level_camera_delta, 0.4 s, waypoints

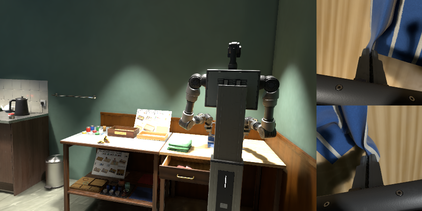R 829 518 2054, 5 86 51, 11 -51 85, 2. L 537 518 2123, 27 85 44, -25 51 -82, 3. Base. Camera 1423, 0 12 99, 100 -3 0

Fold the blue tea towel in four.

R495509468489495495501 L493509463493500507501 B500500500
